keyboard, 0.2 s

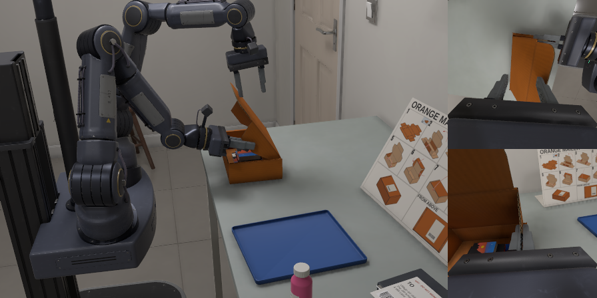R 40 618 1371, 96 26 11, 11 0 -99, 2. L 53 481 1449, 11 99 2, -98 11 -14, 56. Base. Camera 733, -2 42 91, 100 6 0

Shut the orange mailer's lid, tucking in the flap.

R> x2 L> a11 f16 s2 e1 l2
